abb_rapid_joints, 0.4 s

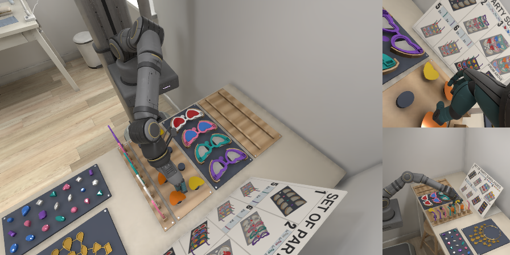R joints -16 55 -46 73 70 44 -56, 644 -82 863, -4 0 -100, 100 9 -4, 27, tips 13 12 91, 13 66 92, 5 37 62. Torso joints 496. Base. Camera 830 -128 1434, -50 29 -82, 52 85 -2
MoveAbsJ [-15.8,54.9,-46.3,73.3,70.1,43.6,-55.5], vmax, fine, tool0;
g_MoveTo 26.6;
Set_thumb [13.4,12.4,90.7];
Set_index [13.1,66.5,91.6];
Set_middle [5.2,36.8,61.9];
Set_torso [495.8];
Set_base [0.0,0.0,0.0];

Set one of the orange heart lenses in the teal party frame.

MoveAbsJ [-7.9,63.1,-44.3,59.4,71.4,44.8,-52.9], vmax, fine, tool0;
Set_thumb [13.3,12.3,90.7];
Set_index [12.9,66.7,91.7];
Set_middle [5.2,36.8,62.9];
Set_base [-0.1,0.2,0.0];
